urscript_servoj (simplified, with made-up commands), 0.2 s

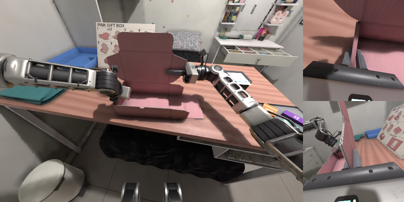R joints 48 30 -35 71 131 -67 -78, 547 -78 144, 9 100 1, 100 -9 1, 2. L joints 100 39 -115 115 51 -68 79, 501 151 32, 59 5 -81, -12 -98 -16, 16. Torso joints 360. Base. Head 0 46. Camera 118 0 384, 70 0 -72, 0 -100 0
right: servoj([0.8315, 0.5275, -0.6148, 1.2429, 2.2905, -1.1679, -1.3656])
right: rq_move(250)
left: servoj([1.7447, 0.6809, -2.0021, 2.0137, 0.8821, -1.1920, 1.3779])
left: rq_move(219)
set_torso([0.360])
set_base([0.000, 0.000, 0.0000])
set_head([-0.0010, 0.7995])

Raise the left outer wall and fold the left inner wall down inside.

right: servoj([0.8308, 0.5288, -0.6173, 1.2355, 2.2893, -1.1707, -1.3595])
right: rq_move(255)
left: servoj([1.7208, 0.6420, -2.0292, 1.9878, 0.8501, -1.2357, 1.4060])
left: rq_move(189)
set_torso([0.358])
set_base([0.000, 0.000, -0.0001])
